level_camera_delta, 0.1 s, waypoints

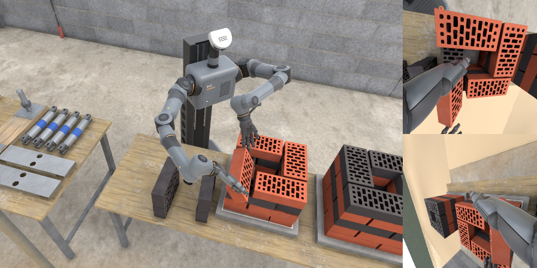R 237 980 726, 90 -6 42, 25 88 -41, 28, tips 58 103 74, 33 143 96, 6 153 101, -23 155 79. L 325 1006 919, 50 28 -82, 6 -95 -30, 28, tips 58 -103 74, 33 -143 96, 6 -153 101, -22 -148 92. Base. Camera 1455, 3 72 69, 100 -5 0

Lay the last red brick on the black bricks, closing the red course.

R508499516513499496501t500500500i500500500m500500499r505462539 L500496491487492505499t500500500i500501501m500500500r504532525
